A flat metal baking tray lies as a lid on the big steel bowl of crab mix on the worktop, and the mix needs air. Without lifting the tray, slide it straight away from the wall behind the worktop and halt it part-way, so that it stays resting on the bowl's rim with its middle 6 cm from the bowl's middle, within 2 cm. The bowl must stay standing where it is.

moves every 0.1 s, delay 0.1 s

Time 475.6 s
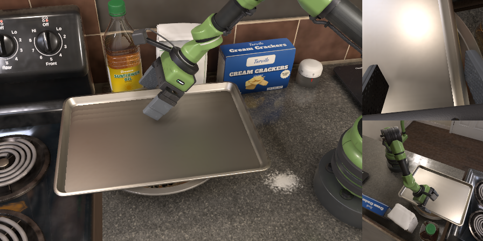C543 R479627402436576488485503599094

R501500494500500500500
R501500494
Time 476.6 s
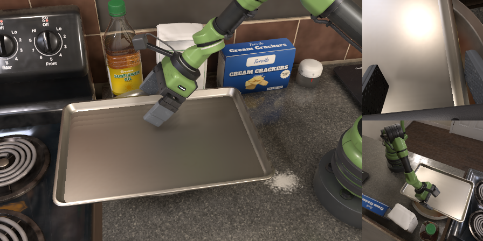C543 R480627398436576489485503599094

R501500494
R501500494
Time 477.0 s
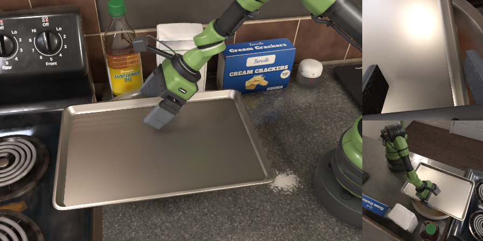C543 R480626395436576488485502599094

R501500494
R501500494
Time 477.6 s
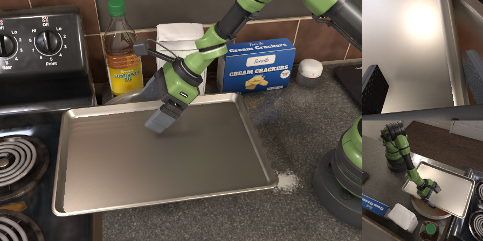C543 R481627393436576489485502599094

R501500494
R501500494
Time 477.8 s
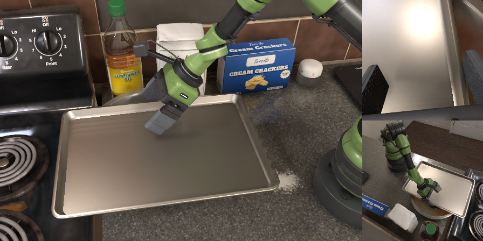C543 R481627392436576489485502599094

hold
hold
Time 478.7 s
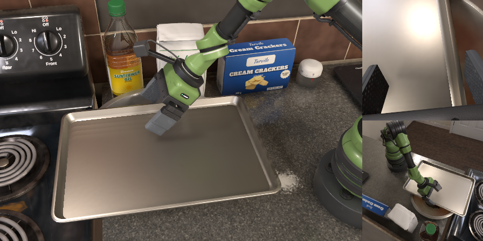C543 R481624391436576488485503599094

R511457500
R516450497
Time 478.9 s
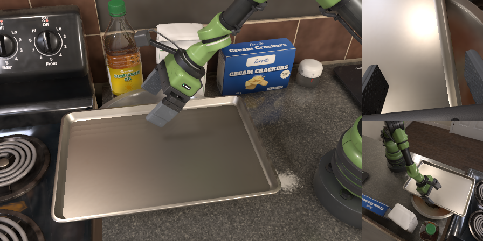C543 R483617392436576488485503599094

R518453496
R517461496
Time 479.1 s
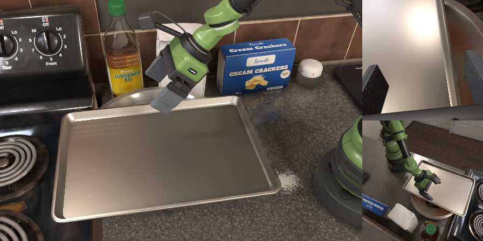C543 R486608391436576488485503599094

R512476497
hold
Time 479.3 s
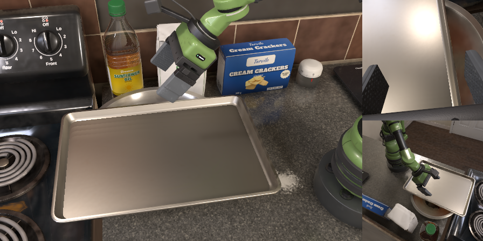C543 R489602390436576489485503599094

hold
hold
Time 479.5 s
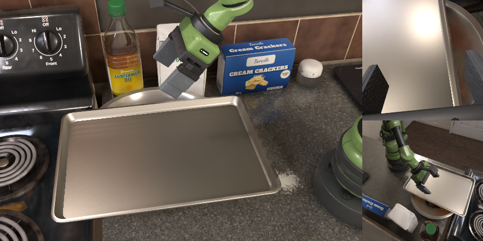C543 R489602390436576488485503599094

hold
hold
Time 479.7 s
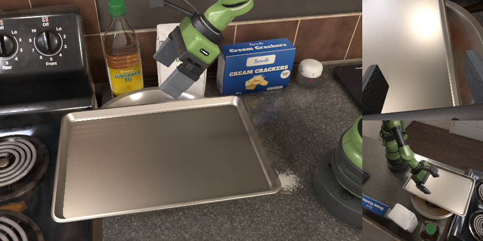C543 R489602390436576488485503599094

hold
hold
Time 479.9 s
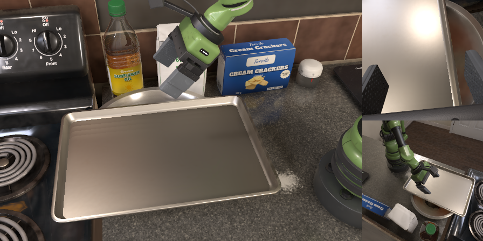C543 R489602390436576488485503599094

hold
hold
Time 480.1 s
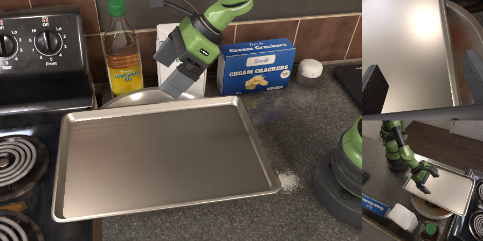C543 R489602390436576488485503599094

hold
hold
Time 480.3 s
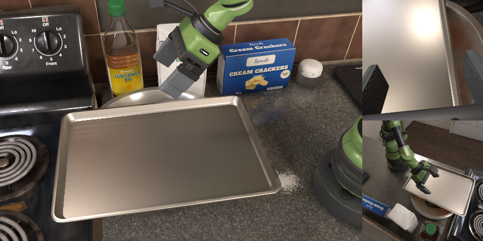C543 R489602390436576488485503599094

done
